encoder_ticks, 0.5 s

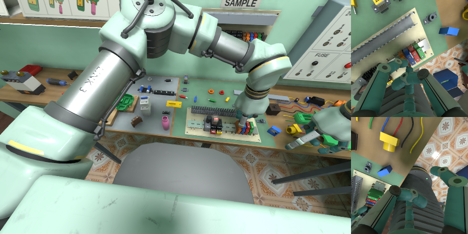R joints 107 84 -98 130 -123 118 7, 325 -402 80, 0 0 -100, -100 1 0, 78, tips 0 26 105, 50 29 147, -50 29 147. L joints 110 -15 -106 84 -88 70 -16, 390 -227 69, 0 -21 -98, 0 -98 21, 18, tips 0 -27 106, 10 -6 147, -11 -6 147. Torso joints 245. Base. Head 7 55. Camera 97 5 470, 57 7 -82, 12 -99 0
3270,3001,930,3522,651,3389,2125,78,0,26,105,50,29,147,-50,29,147,3294,1880,838,3002,1047,2841,1863,18,0,-27,106,10,-6,147,-11,-6,147,245,0,0,2048,2127,2669

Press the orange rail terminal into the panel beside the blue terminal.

3270,3001,930,3522,651,3388,2124,78,0,26,105,50,28,147,-50,29,147,3283,1877,830,3000,1041,2833,1867,18,0,-27,105,11,-6,147,-11,-7,147,245,0,0,2048,2127,2669
